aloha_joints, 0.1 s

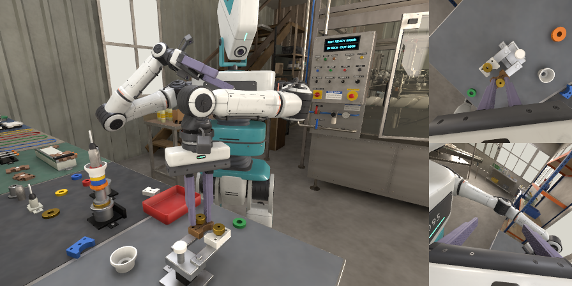R joints 69 36 -22 144 -89 76 8, 297 6 391, 28 89 -36, 93 -16 34, 128. L joints 89 -1 -81 45 -97 95 -100, 585 18 101, 0 0 -100, 57 -82 0, 24. Torso joints 395. Base. Camera 1008 165 405, -93 -24 -28, -25 97 -1
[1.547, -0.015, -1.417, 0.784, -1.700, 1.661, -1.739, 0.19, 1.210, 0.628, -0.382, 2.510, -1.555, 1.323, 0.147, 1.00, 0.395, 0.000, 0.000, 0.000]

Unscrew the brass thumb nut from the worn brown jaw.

[1.546, -0.018, -1.409, 0.781, -1.707, 1.667, -1.235, 0.00, 1.210, 0.628, -0.382, 2.511, -1.555, 1.323, 0.148, 1.00, 0.395, 0.000, 0.000, 0.000]
